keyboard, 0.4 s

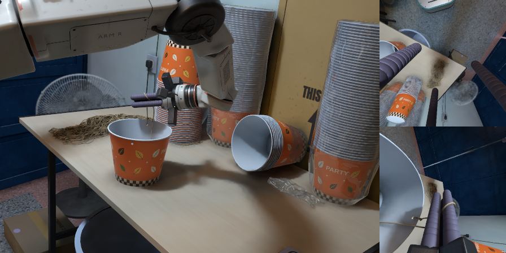R -122 300 1092, -93 24 29, -34 -86 -38, 8. L -464 64 1089, 0 100 0, -99 0 14, 116. Camera 502, 3 31 95, 99 -10 0

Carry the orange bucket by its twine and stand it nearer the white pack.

R> r5 s3 x8
